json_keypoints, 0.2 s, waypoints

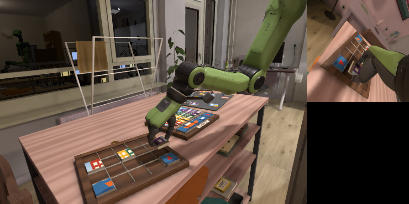R 539 -281 65, -7 -27 -96, 100 3 -8, 25, tips 15 20 124, 15 74 125, 7 45 62, -10 43 56. Base. Camera 791 134 335, -47 -83 -29, -86 50 -5
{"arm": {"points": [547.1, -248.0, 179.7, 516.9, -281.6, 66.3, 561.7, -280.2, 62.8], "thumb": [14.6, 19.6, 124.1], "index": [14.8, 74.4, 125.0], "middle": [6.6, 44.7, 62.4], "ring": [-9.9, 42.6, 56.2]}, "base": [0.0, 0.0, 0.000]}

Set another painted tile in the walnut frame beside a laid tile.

{"arm": {"points": [547.1, -250.3, 174.4, 524.5, -283.4, 60.3, 554.0, -282.3, 58.1], "thumb": [15.9, 30.3, 122.2], "index": [16.0, 62.7, 123.1], "ring": [-9.9, 42.7, 56.2]}}
